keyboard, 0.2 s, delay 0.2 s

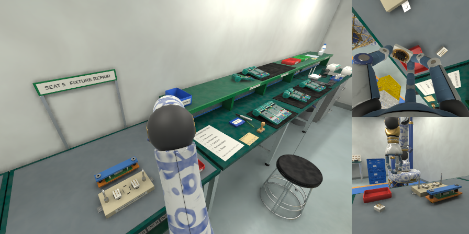R -24 579 552, -1 100 0, 33 0 94, 27, tips 0 -49 147, 7 4 146, -6 4 146. Base. Camera 723, 0 54 84, 100 0 0

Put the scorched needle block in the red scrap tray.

> d38 f18 w17 e9 x15
